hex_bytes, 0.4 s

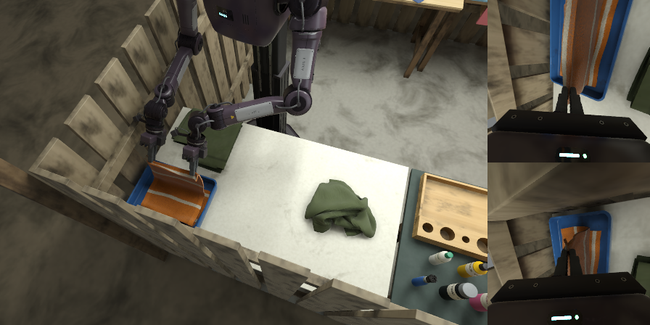R -473 1035 563, -30 78 -55, 28 62 73, 4. L -296 1035 495, -23 78 -58, 28 62 73, 4. Base. Camera 1211, -8 89 45, 100 9 0

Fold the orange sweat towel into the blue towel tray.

828921727800800800F66814918723800800800F7B96D83D7FF
